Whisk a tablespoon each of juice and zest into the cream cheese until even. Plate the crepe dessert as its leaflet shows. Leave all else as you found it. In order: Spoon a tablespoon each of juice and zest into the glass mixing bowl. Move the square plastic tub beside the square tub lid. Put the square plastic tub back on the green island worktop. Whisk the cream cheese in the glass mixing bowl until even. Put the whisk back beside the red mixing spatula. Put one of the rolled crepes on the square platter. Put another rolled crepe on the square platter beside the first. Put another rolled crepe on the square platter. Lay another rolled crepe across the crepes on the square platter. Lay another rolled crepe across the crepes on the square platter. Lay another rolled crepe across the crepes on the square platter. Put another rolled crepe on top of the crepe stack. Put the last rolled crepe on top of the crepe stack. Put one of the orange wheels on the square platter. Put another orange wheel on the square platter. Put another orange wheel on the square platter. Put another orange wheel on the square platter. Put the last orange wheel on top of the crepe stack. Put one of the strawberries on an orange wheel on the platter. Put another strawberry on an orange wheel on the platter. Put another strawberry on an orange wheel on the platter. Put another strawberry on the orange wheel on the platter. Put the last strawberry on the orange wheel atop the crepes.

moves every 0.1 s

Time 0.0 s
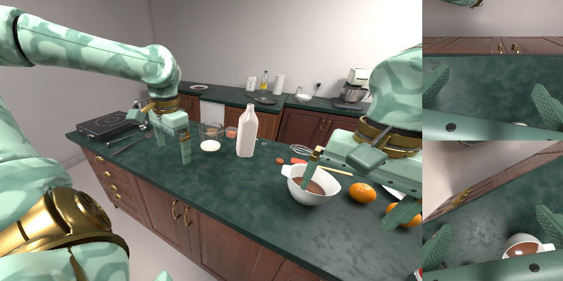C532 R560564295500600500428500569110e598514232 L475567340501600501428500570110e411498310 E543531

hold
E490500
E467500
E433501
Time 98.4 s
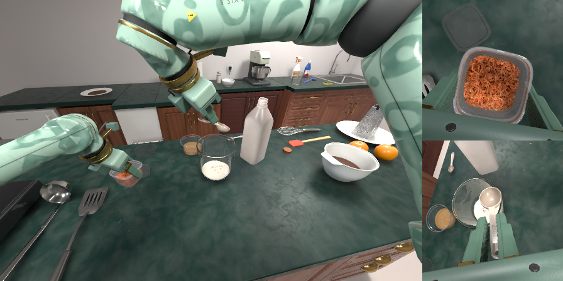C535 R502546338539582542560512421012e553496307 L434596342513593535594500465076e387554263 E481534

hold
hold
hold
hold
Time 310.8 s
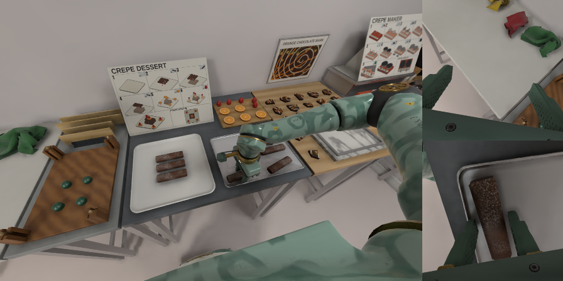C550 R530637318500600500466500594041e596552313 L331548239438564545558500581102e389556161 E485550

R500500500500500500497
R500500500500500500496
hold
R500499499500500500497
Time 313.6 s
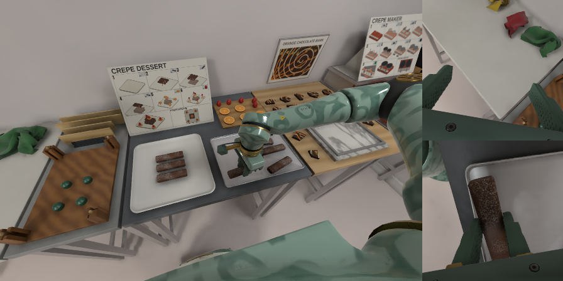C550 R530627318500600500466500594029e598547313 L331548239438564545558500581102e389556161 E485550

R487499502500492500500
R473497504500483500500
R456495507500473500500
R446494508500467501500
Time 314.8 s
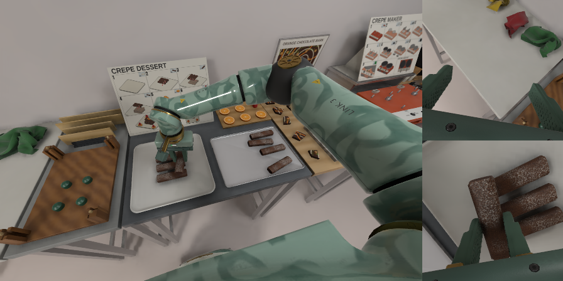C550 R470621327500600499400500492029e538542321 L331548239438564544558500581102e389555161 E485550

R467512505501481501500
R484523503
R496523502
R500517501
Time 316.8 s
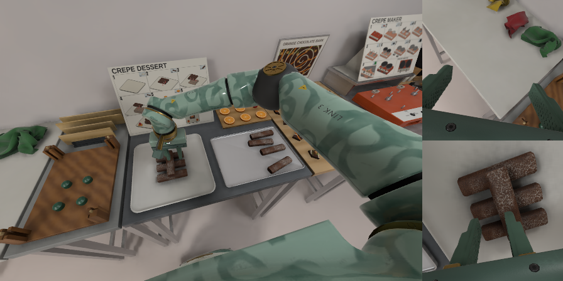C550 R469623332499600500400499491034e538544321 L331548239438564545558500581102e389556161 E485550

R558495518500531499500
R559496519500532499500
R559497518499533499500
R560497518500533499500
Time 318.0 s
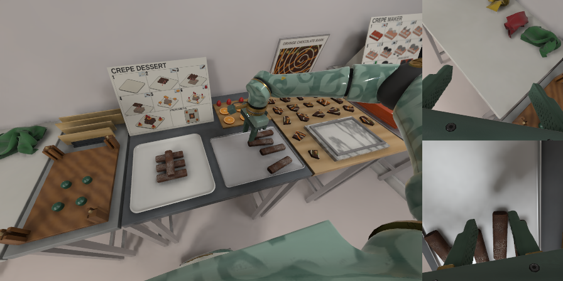C550 R542618354500600500474500597042e598541313 L331548239438564545558500581102e389555161 E485550

R533497510500518499500
R517498506500509499500
R506499502500503500500
R500500500
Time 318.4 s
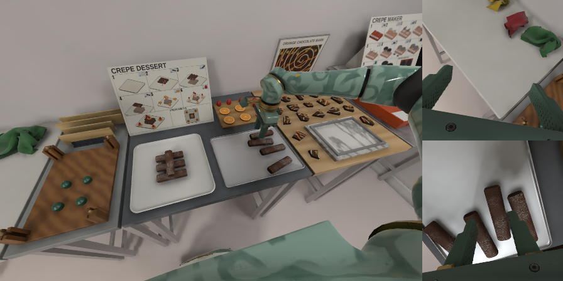C550 R551617357500600500491500600042e603541310 L331548239438564545558500581102e388555161 E485550

hold
hold
hold
hold
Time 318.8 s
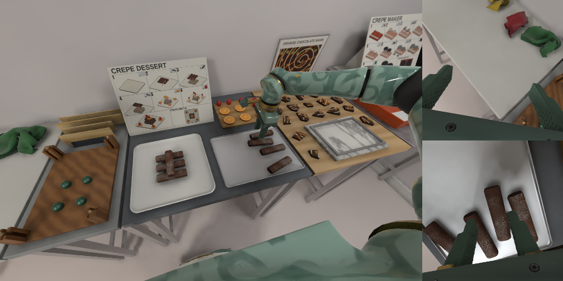C550 R551617357500600500491500600042e603541310 L331548239438564545558500581102e389555161 E485550

R499500500
hold
R500500500
hold
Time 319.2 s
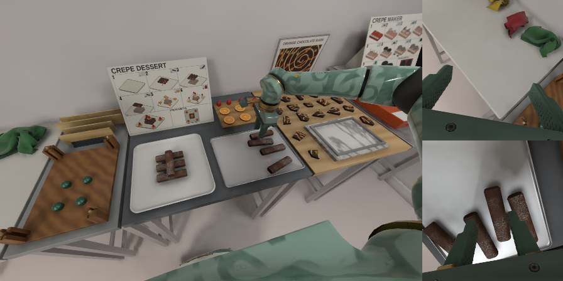C550 R551618357500600500491500600042e603541310 L331548239438564545558500581102e389555161 E485550

hold
hold
hold
hold
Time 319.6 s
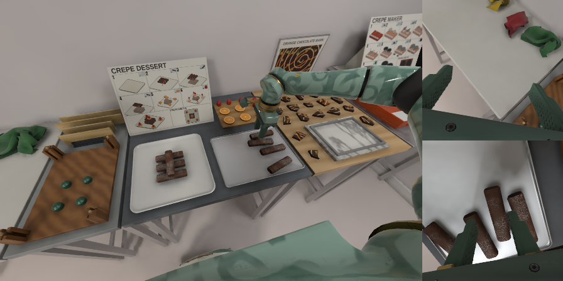C550 R551618357500600500491500600042e603541310 L331548239438564545558500581102e389555161 E485550

hold
hold
hold
hold
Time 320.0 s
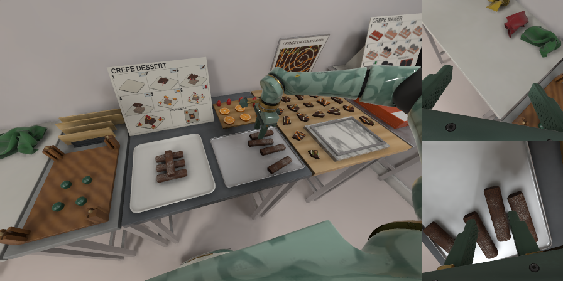C550 R551618357500600500491500600042e603541310 L331548239438564545558500581102e389555161 E485550

hold
hold
hold
hold
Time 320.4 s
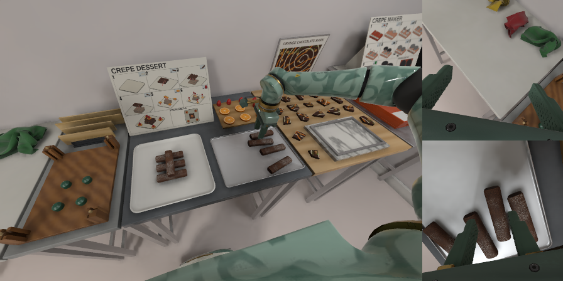C550 R551618357500600500491500600042e603541310 L331548239438564545558500581102e389555161 E485550

hold
hold
hold
hold
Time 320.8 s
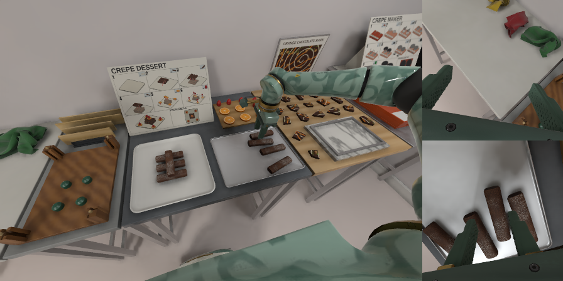C550 R551618357500600500491500600042e603541310 L331548239438564545558500581102e389555161 E485550

hold
hold
hold
hold
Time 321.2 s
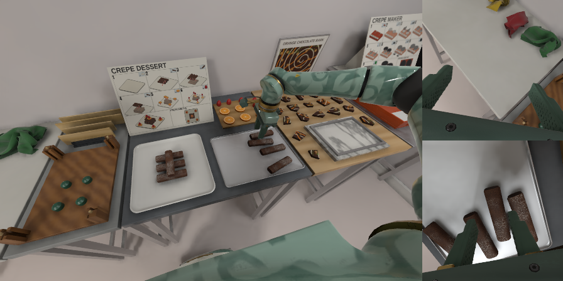C550 R551618357500600500491500600042e603541310 L331548239438564545558500581102e389555161 E485550

hold
hold
hold
hold
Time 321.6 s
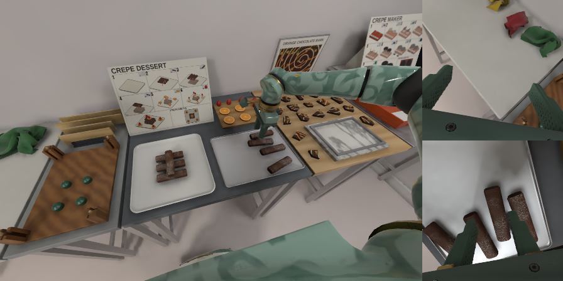C550 R551618357500600500491500600042e603541310 L331548239438564545558500581102e389555161 E485550

hold
hold
hold
hold
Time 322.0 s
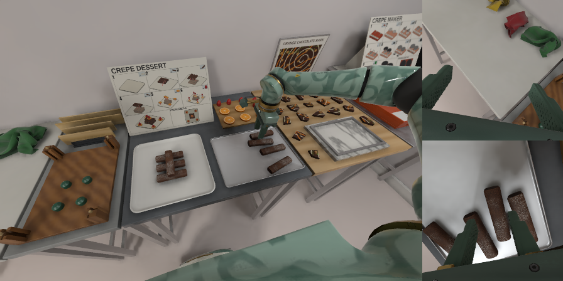C550 R551618357500600500491500600042e603541310 L331548239438564545558500581102e389555161 E485550

hold
hold
hold
R506508501
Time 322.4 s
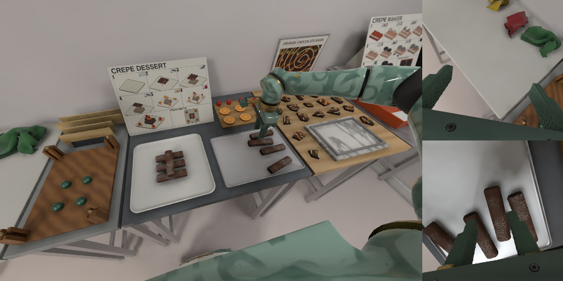C550 R551618357500600500491500600042e603541310 L331548239438564545558500581102e389555161 E485550

R512517503500499500500
R516526504
R516529504500499500500
R511528502
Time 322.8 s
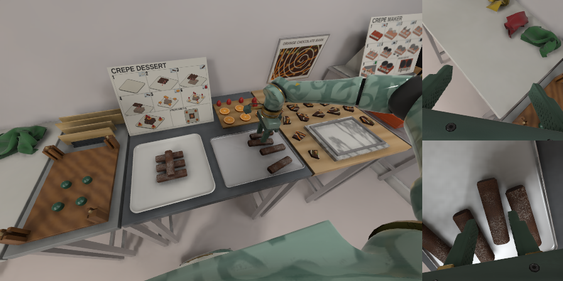C550 R556627358500600500490500599042e603545310 L331548239438564545558500581102e389555161 E485550

R505523501
R501519500
R500514500
R500511499500500499497
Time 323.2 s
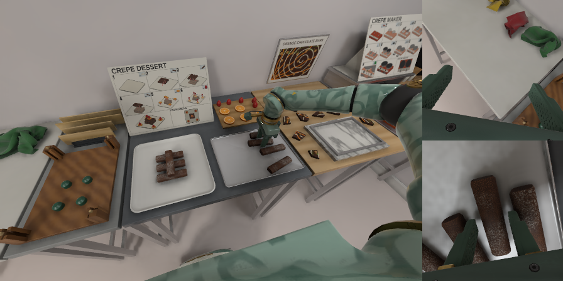C550 R558635359500600500489500599042e602549310 L331548239438564545558500581102e389555161 E485550

R500505501
R500500500500500500497
hold
R500499500500500500497
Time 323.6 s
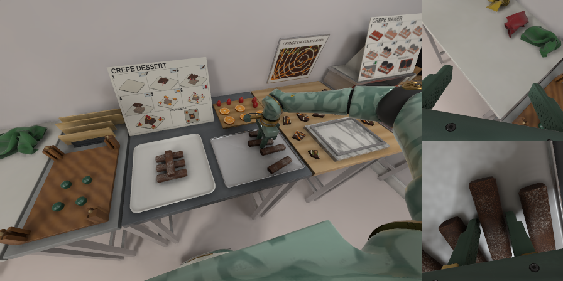C550 R558636358500600500489500599035e602550310 L331548239438564545558500581102e389555161 E485550

hold
R500499500500500500497
hold
R500499499500500500497
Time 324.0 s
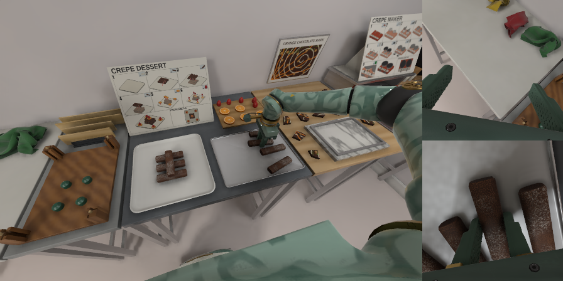C550 R558636358501600500489500599029e602550310 L331548239438564545558500581102e389555160 E485550

hold
R500498500
R500490500
R500481500
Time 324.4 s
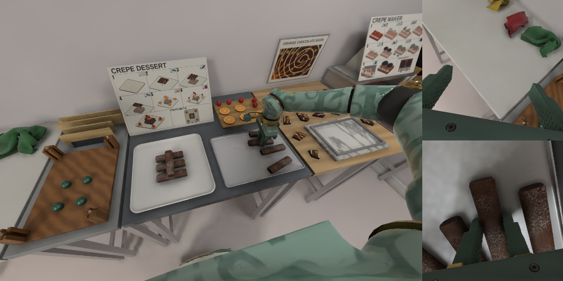C550 R557635358501600500489500599028e602549310 L331548239438564545558500581102e389555160 E485550

R500476500
R500477500
R500486500
R500495499
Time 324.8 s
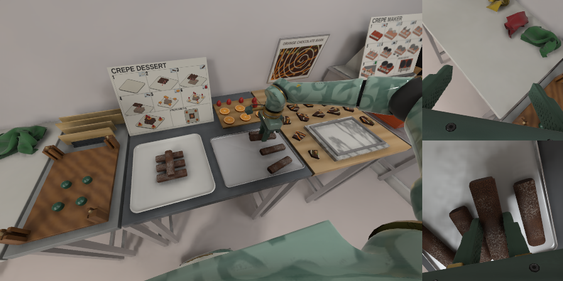C550 R557626358501600500489500599028e604545309 L331548239438564545558500581102e389555161 E485550

hold
hold
hold
hold
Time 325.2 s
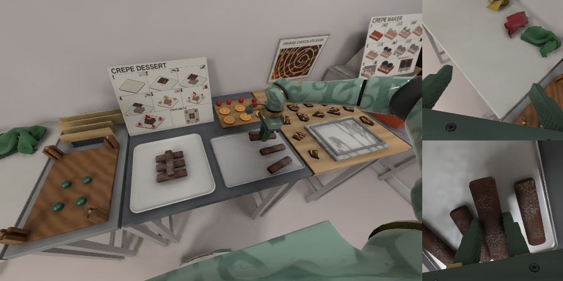C550 R557626358501600500489500599028e604545309 L331548239438564545558500581102e389555161 E485550

hold
hold
hold
hold
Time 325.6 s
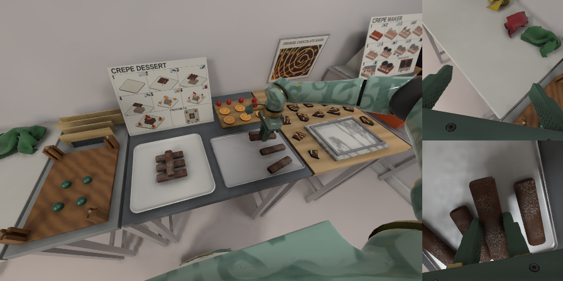C550 R557626358501600500489500599028e604545309 L331548239438564545558500581102e389555161 E485550

hold
hold
hold
R488498496500494500500
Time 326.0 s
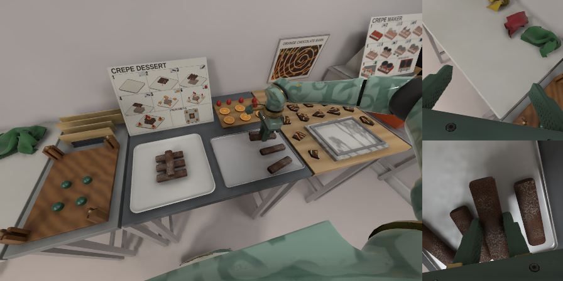C550 R557626358501600500489500599028e604545309 L331548239438564545558500581102e389555161 E485550

R474497492500487500500
R456497487500480501500
R445497483500475501500
R440496480500472500500
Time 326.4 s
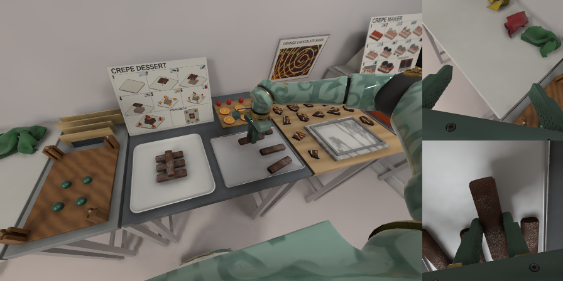C550 R544626355500600500469500595028e597545314 L331548239438564545558500581102e388555161 E485550

R439495480500471500500
R439496480500471501500
R438496481500472501500
R438495481500472500500
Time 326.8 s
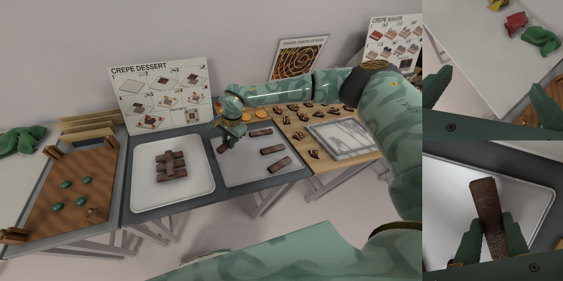C550 R515624346500600500429500570028e579544321 L331548239438564544558500581102e389555161 E485550

R439495481500471500500
R438495480500471501500
R439496480500471501500
R437496480500471501500
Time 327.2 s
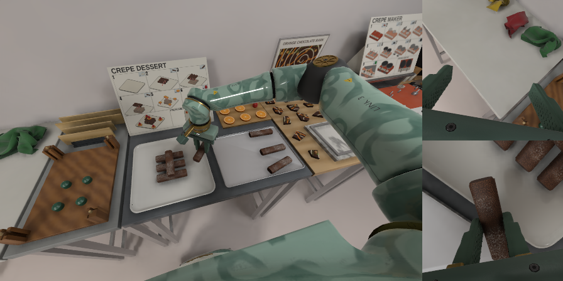C550 R493622339500600500408500540028e557543324 L331548239438564544558500581102e389555161 E485550

R438496481500471501500
R438495481500471501500
R439496481500472500500
R444500482501475500500
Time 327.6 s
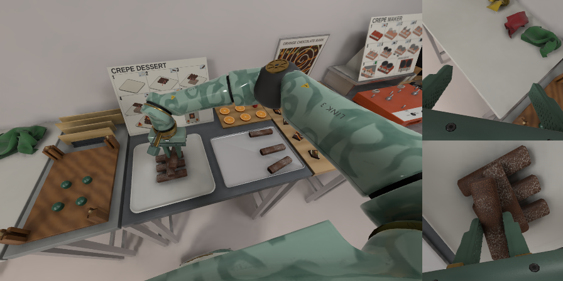C550 R467621331500600500400500499028e532543319 L331548239438564544558500581102e389555160 E485550

R453506485501480501500
R471514491500488501500
R488521497
R498521501
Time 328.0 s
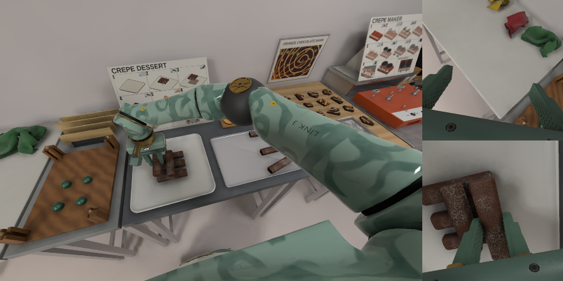C550 R450626326500600500403500475028e518548312 L331548239438564545558500581102e389555161 E485550

R500516501
R501508501
R500503500501500500504
hold
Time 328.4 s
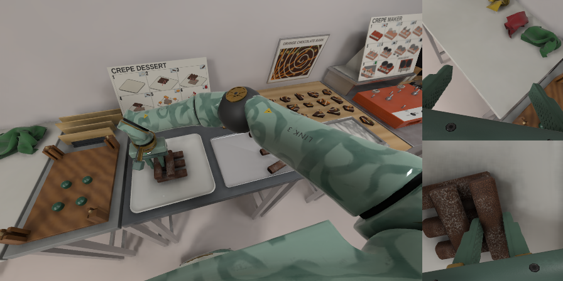C550 R450630326500600500403500475028e517551311 L331548239438564545558500581102e389555161 E485550

R501500500
hold
hold
hold
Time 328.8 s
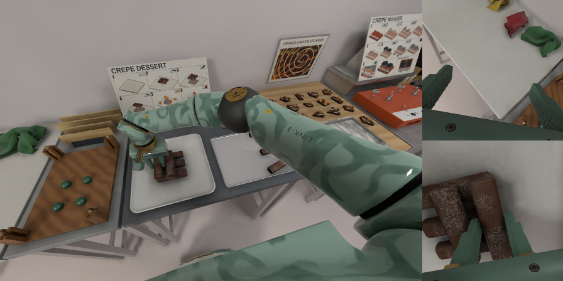C550 R450630326500600501403500475032e517551311 L331548239438564545558500581102e389555161 E485550

hold
hold
hold
R501499500
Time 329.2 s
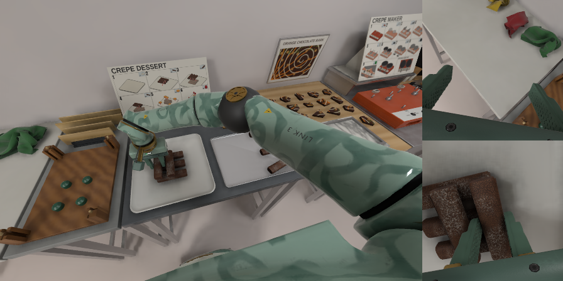C550 R450630326500600501403500475032e517551311 L331548239438564545558500581102e389555161 E485550

hold
hold
hold
hold
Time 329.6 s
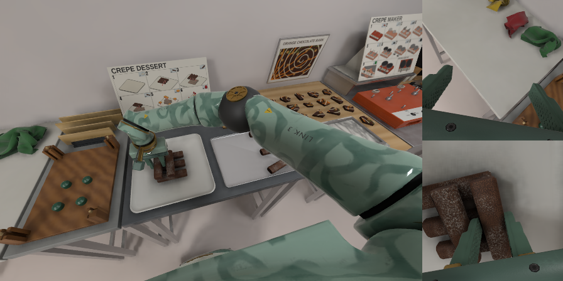C550 R450630326500600501403500475032e517551311 L331548239438564545558500581102e389555161 E485550

hold
hold
R501487500
R505475500500501500500
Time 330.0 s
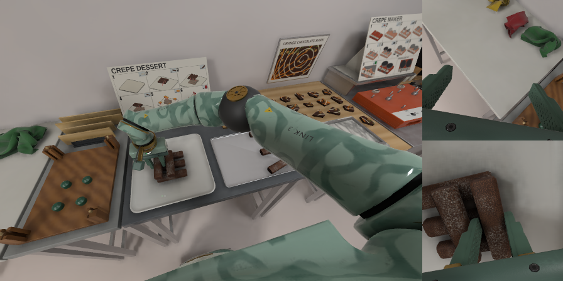C550 R450629326500600501403500475032e517550311 L331548239438564545558500581102e389555160 E485550

R526477500500508500500
R549487500499516500503
R563494501499521500500
R567497500499522500500
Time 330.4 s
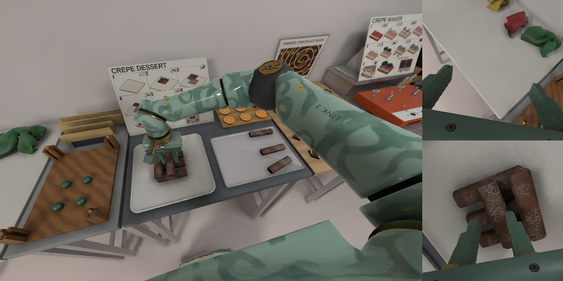C550 R467622326500600501400500494035e535543320 L331548239438564545558500581102e389555161 E485550

R566498499499522500500e565496514
R566497499499522499500e565497508
R567497499499522499500
R567498499499522499503
